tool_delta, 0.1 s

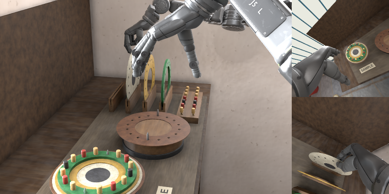R -53 386 1400, -4 97 -23, -98 1 21, 0, tips 15 37 124, 24 51 125, 6 51 125, -10 40 66, -21 39 59. L 44 226 683, 0 100 0, 98 0 -21, 96, tips 15 12 123, 21 -106 124, 4 -106 125, -13 -107 122, -28 -104 102. Base. Camera 620, 0 39 92, 100 0 0

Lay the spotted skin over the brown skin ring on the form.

R509500475t505532483i495485492m498484490r500500498l500500498 L500500500 B500500500
